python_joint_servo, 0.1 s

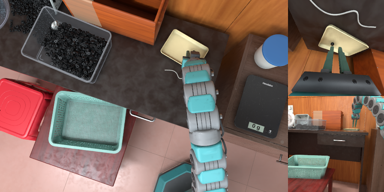R joints 16 12 0 8 -11 26 15, 733 -261 823, 46 -34 -82, 54 84 -4, 15. Torso joints 204. Camera 555 31 1782, 11 -5 -99, -45 -89 -1
arm.servo_j([0.284, 0.213, -0.002, 0.135, -0.195, 0.462, 0.262])
arm.gripper.move(0.015)
torso.move(0.204)

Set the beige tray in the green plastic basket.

arm.servo_j([0.243, 0.181, 0.047, 0.180, -0.139, 0.408, -0.033])
